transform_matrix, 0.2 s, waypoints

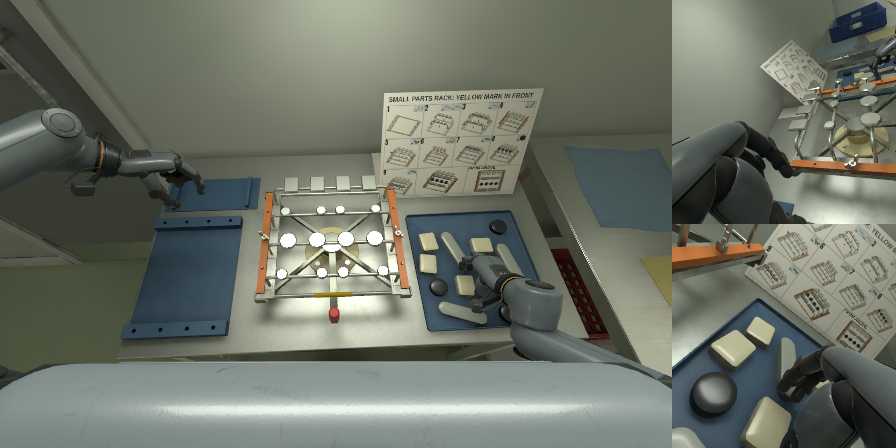R 362 -338 37, 0 0 -100, 100 -1 0, 66, tips 17 5 124, 27 87 125, 6 88 125, -13 40 67. L 494 322 231, -12 -23 -97, -64 76 -11, 24, tips 17 -18 124, 26 -74 125, 6 -44 75, -13 -40 66. Base. Head 0 60. Camera 117 0 753, 50 0 -87, 0 -100 0
right matrix: 0.011 1.000 0.000 0.362 1.000 -0.011 0.005 -0.338 0.005 0.000 -1.000 0.037; gripper: 0.066; thumb: 0.017 0.005 0.124; index: 0.027 0.087 0.125; middle: 0.006 0.088 0.125; ring: -0.013 0.040 0.067
left matrix: -0.761 -0.639 -0.116 0.494 -0.604 0.762 -0.234 0.322 0.237 -0.108 -0.965 0.231; gripper: 0.024; thumb: 0.017 -0.018 0.124; index: 0.026 -0.074 0.125; middle: 0.006 -0.044 0.075; ring: -0.013 -0.040 0.066
base: 0.000 0.000 0.000
head: -0.002 1.046

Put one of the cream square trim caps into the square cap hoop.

right matrix: 0.011 1.000 0.001 0.362 1.000 -0.011 0.004 -0.338 0.004 0.001 -1.000 0.033; gripper: 0.064; thumb: 0.017 0.004 0.124; index: 0.027 0.085 0.125; middle: 0.006 0.086 0.125
left matrix: -0.761 -0.639 -0.116 0.494 -0.604 0.762 -0.234 0.323 0.237 -0.108 -0.965 0.231; ring: -0.013 -0.041 0.066
head: -0.001 1.046
